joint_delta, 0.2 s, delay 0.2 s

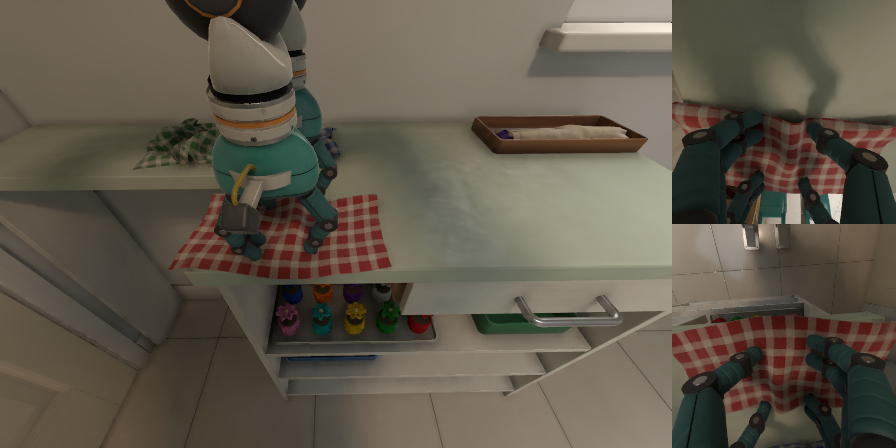R joints 105 17 -109 89 94 -52 1, 393 64 818, 6 3 -100, 0 100 3, 48, tips 0 -33 145, 12 32 146, -12 32 147. L joints 95 30 -104 75 -77 63 -30, 487 65 817, -6 3 -100, 0 -100 -3, 49, tips 0 34 145, 12 -32 146, -12 -32 146. Torso joints 486. Base. Head 0 44. Camera 190 0 1046, 72 0 -69, 0 -100 0

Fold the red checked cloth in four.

R499501499500498502501495t500504499i500496500m500495499 L500498499499499501501477t500485497i500511498m500511498 B500500500
